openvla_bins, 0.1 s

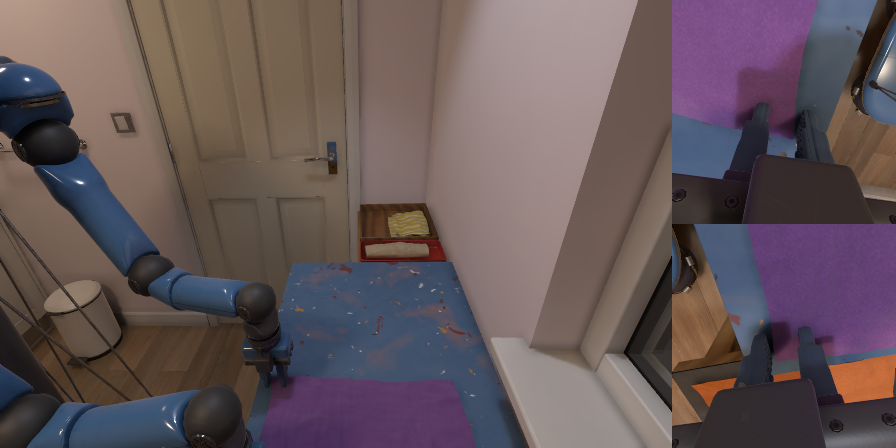R -148 453 582, 8 87 48, 100 -4 -9, 26. L -134 343 779, 8 87 48, -100 5 8, 27. Base. Camera 1504, -5 -87 -48

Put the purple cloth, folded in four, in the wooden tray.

129 128 128 128 129 126 54 129 128 128 128 128 128 57 128 128 128
